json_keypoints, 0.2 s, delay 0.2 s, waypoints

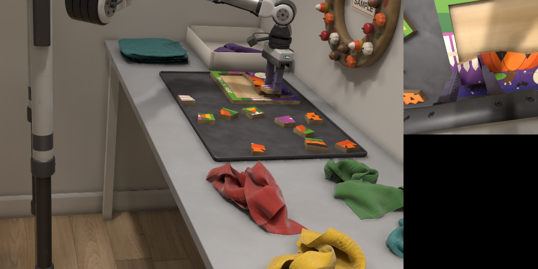R 810 120 54, 0 0 -100, -8 100 0, 44. Base. Camera 53 -1532 663, 29 87 -41, 96 -27 11
{"arm": {"points": [809.9, 119.4, 174.4, 812.3, 87.9, 54.3, 807.0, 151.5, 54.5]}, "base": [0.0, 0.0, 0.000]}

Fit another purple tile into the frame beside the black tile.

{"arm": {"points": [807.7, 119.0, 172.0, 810.3, 91.2, 52.1, 806.3, 146.0, 51.9]}, "base": [0.1, 0.0, 0.000]}
